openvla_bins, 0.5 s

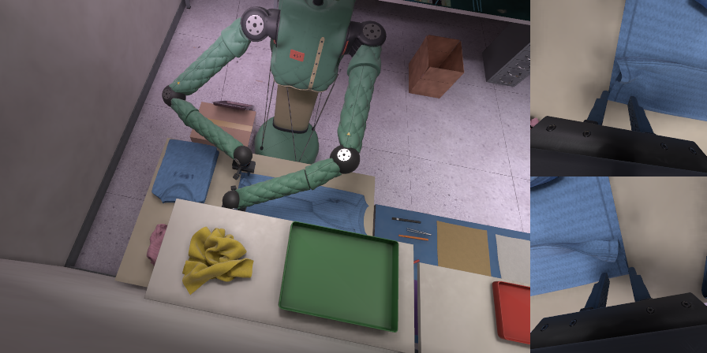R -110 -20 1507, -4 37 93, -98 -19 4, 35. L -148 184 1422, -3 38 93, 98 18 -4, 35. Camera 1434, 4 -38 -93

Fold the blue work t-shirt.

131 139 147 128 128 128 80 131 137 148 128 128 128 81
